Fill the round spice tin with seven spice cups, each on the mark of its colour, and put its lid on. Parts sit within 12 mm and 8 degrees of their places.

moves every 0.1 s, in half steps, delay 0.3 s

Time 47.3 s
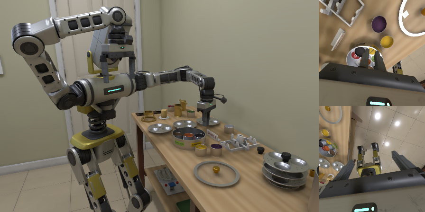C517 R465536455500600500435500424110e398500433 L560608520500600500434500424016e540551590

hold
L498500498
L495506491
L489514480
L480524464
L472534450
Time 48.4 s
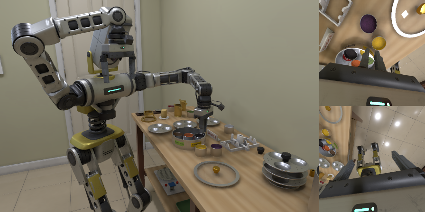C517 R464536455500600500435500424110e398500432 L554615509500600500434500424016e543552580

L500522500
L500510500
hold
hold
L500524498
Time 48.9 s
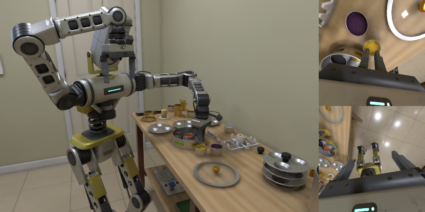C517 R464536455500600500435500424110e398500432 L551625505500600500435500424016e544556575

L502546498
L502544500
L500524500500500500518
L500510500
L500506500
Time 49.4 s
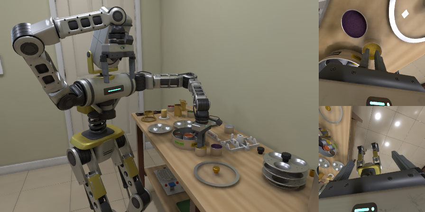C517 R464536455500600500435500424110e398500432 L552632504500600500435500424016e544558574

hold
L500504500
hold
L500500500
L500488500e502486500
L500470500
L500444502500492500500
L496426510500484500500
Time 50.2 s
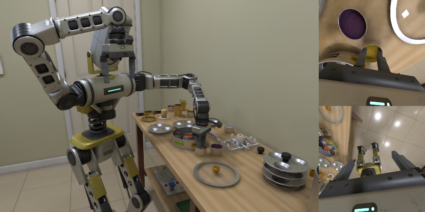C517 R464537455500600500435500424110e398500432 L552633504500600500435500424030e545560574

L492420525500482500500
L486430546500482500500
L480456566500482500500
L479484575500480500500
L482502566500480500500
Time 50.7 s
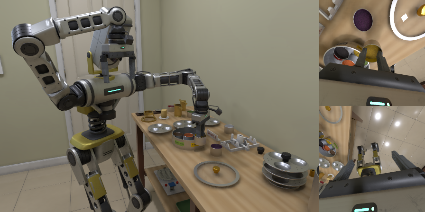C517 R464536455500600500435500424110e398500433 L550617508500600500443500418030e544553578

L486512546500482500500
L492516523502482502500
L499516508502482502500
L500514502
L500510500500496500500
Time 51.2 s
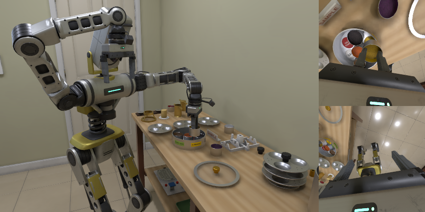C517 R464536455500600500435500424110e398500433 L546614524501600499458500409030e538554595

L500506500
hold
hold
hold
L500498502
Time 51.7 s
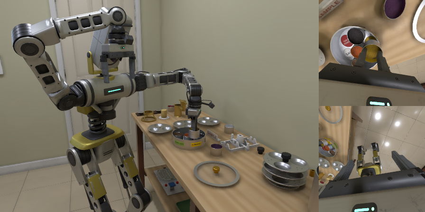C517 R464536455500600500435500424110e398500433 L546617524500600500465500406030e538555596

L499498506
L499502506
L500510502
L500522498
L500534498
L500546500e503504492
L500552500
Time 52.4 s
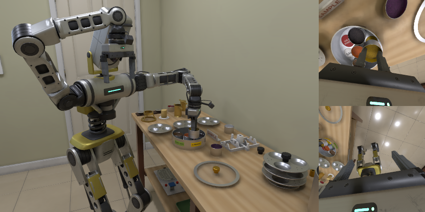C517 R464536455500600500435500424110e398500433 L546618525500600500465500407030e538555596

L500544500
L500532500
L500518500
L500510500
hold
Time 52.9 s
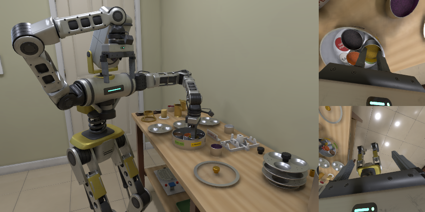C517 R464537455500600500435500424110e398500432 L546630525500600500464500407030e539557595

hold
hold
L500498500500500500490
L500496500500500500490
L500490500500500500493
L500480500500498500500
